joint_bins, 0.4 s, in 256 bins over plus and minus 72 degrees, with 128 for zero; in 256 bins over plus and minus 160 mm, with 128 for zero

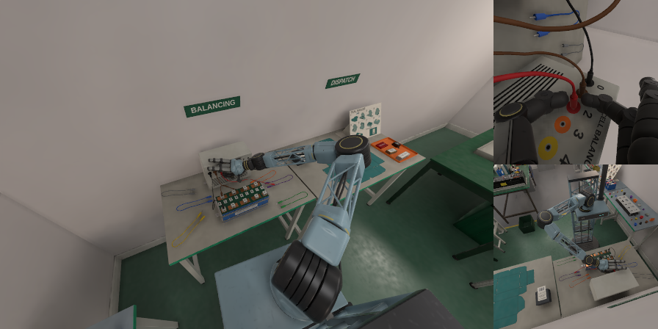R joints 58 79 62 110 13 17 -123, 748 105 168, 35 83 -43, -4 47 88, 19, tips 0 -23 158, 30 111 168, 0 19 161, -30 108 169. Torso joints 600. Camera 17 176 954, 67 -23 -71, -33 -94 0

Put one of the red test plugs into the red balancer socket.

128 128 128 128 128 128 128 26 128 130 129 128 132 125 128 128 127 128 136 121 128
